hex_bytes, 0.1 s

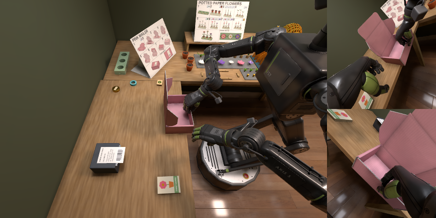R 172 702 559, 1 100 2, -97 1 -25, 0, tips 15 41 124, 18 54 125, 4 52 125, -12 49 121, -27 49 109. L 193 609 328, -13 99 10, 77 16 -62, 43, tips 15 -18 125, 21 -76 126, 4 -76 125, -12 -77 122, -28 -79 110. Base. Camera 1533, 2 77 63, 100 -2 0

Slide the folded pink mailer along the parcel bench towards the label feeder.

80387D7FD7E8804858FFF8008008008008008008008008008008008008008008008008008008008008008EA800800800800800800800800800800800800800800800800800800
